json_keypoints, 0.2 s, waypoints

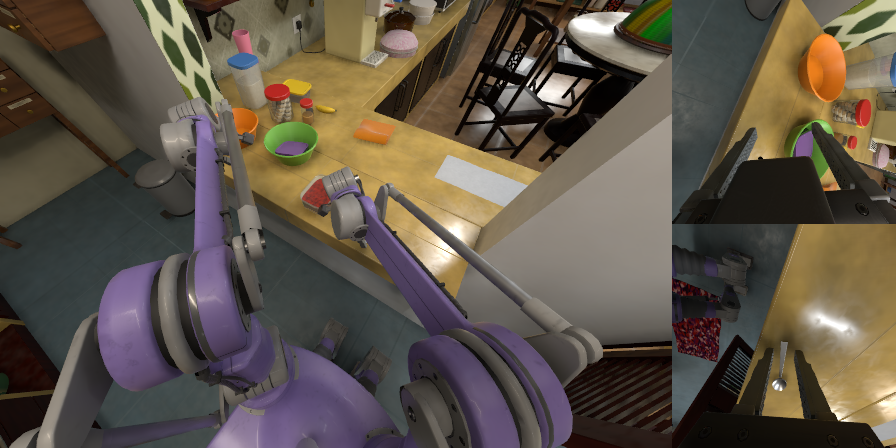R 341 142 17, 11 -33 -94, 96 29 0, 30. L 317 605 168, 43 41 -80, 69 42 59, 80. Camera 18 37 639, 44 29 -85, 55 -84 0
{"right": {"points": [328.2, 180.7, 130.0, 316.9, 134.3, 17.1, 364.7, 149.0, 17.4]}, "left": {"points": [264.6, 554.8, 264.1, 351.3, 625.3, 197.7, 282.2, 583.7, 138.6]}}

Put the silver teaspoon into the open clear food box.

{"right": {"points": [329.2, 178.0, 126.4, 317.9, 132.9, 13.0, 365.7, 147.4, 13.5]}, "left": {"points": [254.7, 563.2, 268.2, 334.7, 637.9, 198.1, 265.2, 592.8, 142.1]}}
